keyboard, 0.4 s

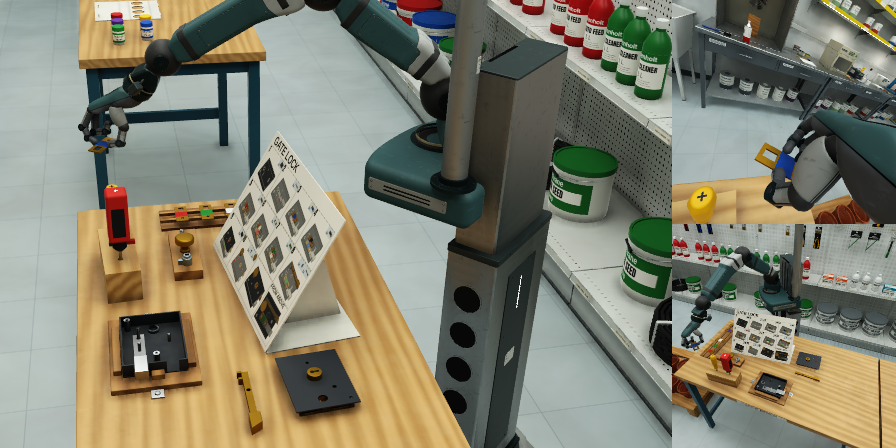R -464 835 1808, -11 95 -28, -93 -1 36, 14, tips 17 26 107, 18 65 108, 6 44 67. Base. Camera 1080, 2 48 87, 100 -3 0

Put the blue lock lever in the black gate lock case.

> d12 r46 s96 q8 x14 middle 0 0 -1
